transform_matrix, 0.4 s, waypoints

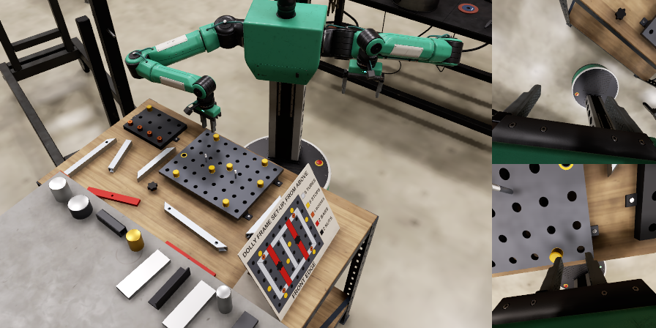R 428 -251 91, 1 0 -100, -40 -91 -1, 38. L 383 335 331, 0 0 -100, 0 -100 0, 110. Base. Camera 1780 252 1411, -66 -17 -74, -22 97 -3
right matrix: 0.914 -0.405 0.007 0.428 -0.405 -0.914 0.004 -0.251 0.005 -0.006 -1.000 0.091; gripper: 0.038
left matrix: 1.000 0.000 0.003 0.383 0.000 -1.000 -0.004 0.335 0.003 0.004 -1.000 0.331; gripper: 0.110
base: 0.000 0.000 0.000

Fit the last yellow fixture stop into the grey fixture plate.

right matrix: 0.914 -0.406 0.005 0.374 -0.406 -0.914 0.003 -0.385 0.003 -0.005 -1.000 0.094; gripper: 0.042
left matrix: 1.000 0.000 0.004 0.382 0.000 -1.000 -0.004 0.334 0.004 0.004 -1.000 0.332
base: 0.000 0.000 0.001
